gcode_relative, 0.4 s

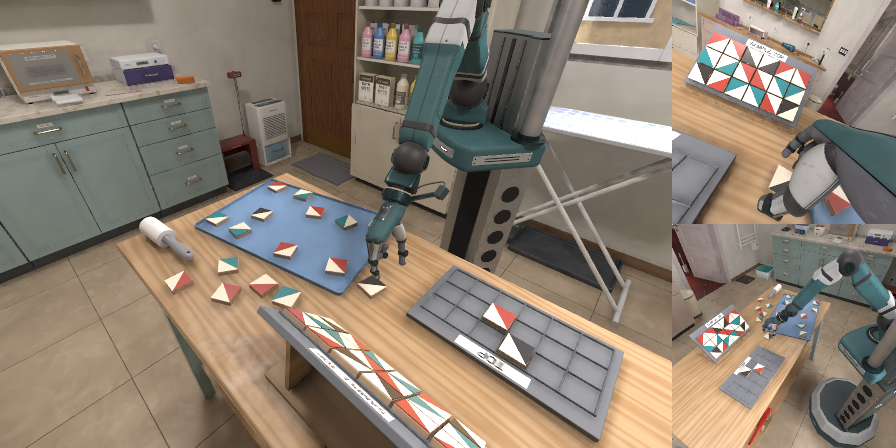R 428 488 71, -15 28 -95, 89 46 0, 40, tips 15 9 124, 15 84 125, 6 43 74. Base. Camera 615 986 554, -12 -81 -58, -99 15 -1

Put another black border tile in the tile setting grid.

G91 G1 X35.0 Y-23.2 Z-6.7 A-2.3 B-1.1 C-0.7 S39.7
